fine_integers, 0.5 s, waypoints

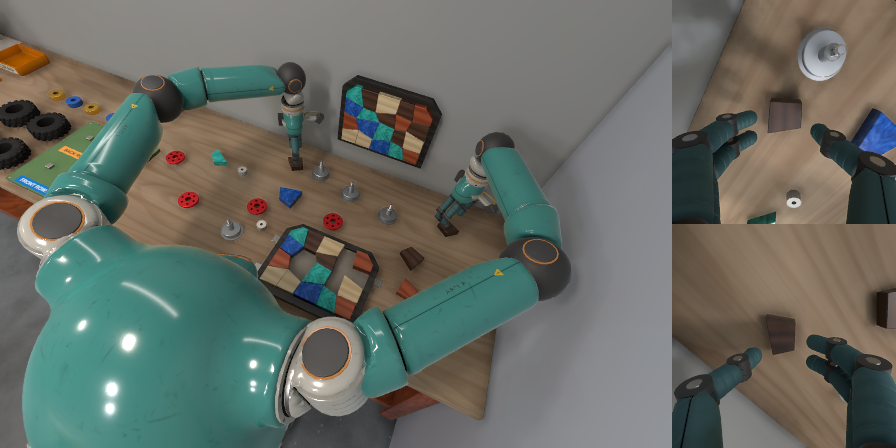R 588 -366 945, 0 1 -100, -81 58 0, 45, tips 0 -31 145, 12 31 147, -12 31 146. L 613 126 939, 1 -1 -100, -86 -51 0, 54, tips 0 36 146, 12 -35 146, -12 -36 147. Base. Camera -32 -247 1610, 55 18 -81, 41 -91 7
58836,-36605,94537,-14357,27860,80,4471,0,-3122,14524,1152,3068,14661,-1151,3051,14624,61280,12592,93945,27199,-15573,260,5408,0,3602,14559,1152,-3480,14643,-1152,-3552,14685,0,0,0

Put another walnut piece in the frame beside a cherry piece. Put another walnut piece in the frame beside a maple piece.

58791,-36613,93878,-14444,27794,56,4448,0,-3080,14532,1152,3050,14686,-1152,3092,14635,61266,12604,93913,27211,-15585,204,5459,0,3592,14561,1151,-3514,14648,-1152,-3527,14692,-22,14,0
